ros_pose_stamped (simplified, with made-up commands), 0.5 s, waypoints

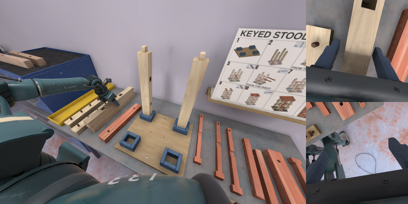R 199 -430 255, -1 0 -100, -24 -97 0, 110. L 467 498 77, 35 -2 -94, -6 -100 0, 61. Base. Head 25 41. Camera 106 36 534, 69 32 -65, 42 -91 0
right_pose: {position: {x: 0.1993, y: -0.4304, z: 0.2547}, orientation: {x: -0.993, y: 0.120, z: 0.003, w: 0.001}}
right_gripper: {position: 0.1100}
left_pose: {position: {x: 0.4674, y: 0.4980, z: 0.0772}, orientation: {x: 0.984, y: -0.027, z: 0.176, w: 0.006}}
left_gripper: {position: 0.0613}
base: {forward: 0.0000, left: 0.0000, turn_left: 0.000}
head: {pan: 0.436, tilt: 0.708}

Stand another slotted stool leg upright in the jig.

right_pose: {position: {x: 0.1993, y: -0.4305, z: 0.2546}, orientation: {x: -0.993, y: 0.120, z: 0.003, w: 0.001}}
left_pose: {position: {x: 0.4671, y: 0.4978, z: 0.0774}, orientation: {x: 0.984, y: -0.027, z: 0.176, w: 0.006}}
left_gripper: {position: 0.0200}
base: {forward: 0.0000, left: 0.0001, turn_left: 0.000}
head: {pan: 0.435, tilt: 0.708}
